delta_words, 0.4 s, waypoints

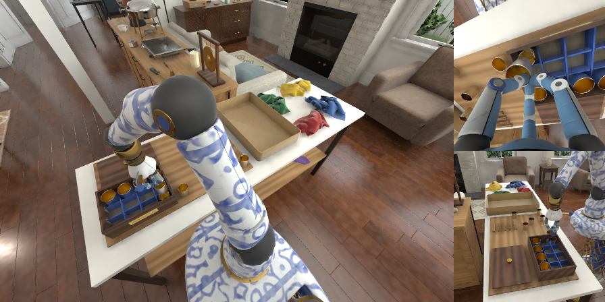R -280 602 336, 8 100 -3, -96 8 26, 0, tips 0 -8 146, 5 4 145, -6 4 145. Base. Camera 756, 0 77 64, 100 0 0

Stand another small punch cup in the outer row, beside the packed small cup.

R left 60 down 4 near 39 cw 5 tipright 1 open 10t500518489i484485487m517487486 B500500500
